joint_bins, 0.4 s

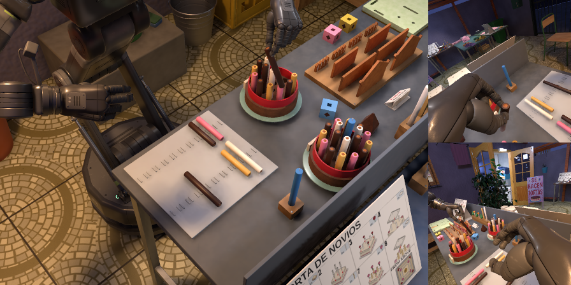R joints 24 64 -4 107 121 -63 5, 411 -247 1157, -15 78 -61, 88 39 28, 24, tips 15 27 124, 23 66 126, 7 66 125, -10 40 66, -21 39 60. L joints 57 57 -47 111 74 -57 27, 496 173 1083, 7 -37 -93, -90 38 -22, 2, tips 15 -35 124, 16 -58 125, 7 -45 63, -10 -43 56, -22 -42 51. Torso joints 354. Base. Camera 1104 -602 1932, -45 42 -79, 68 73 0

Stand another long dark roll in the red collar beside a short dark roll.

128 128 128 128 128 128 128 63 128 128 128 128 128 128 128 128 128 128 128 128 128 128 128 121 150 146 111 171 123 155 0 128 128 128 128 128 128 128 128 128 128 128 128 128 128 128 128 128 128 128
